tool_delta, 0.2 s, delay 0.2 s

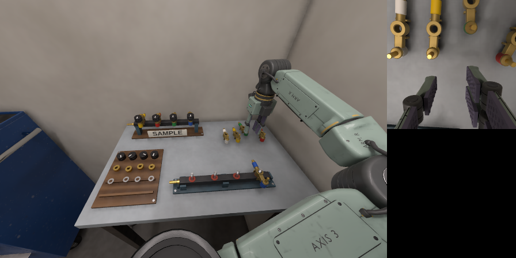R 260 369 442, 0 100 0, 99 1 13, 36. Base. Camera 467, 0 64 77, 100 0 0

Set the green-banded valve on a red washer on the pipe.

R590526513499501497500 B500500500
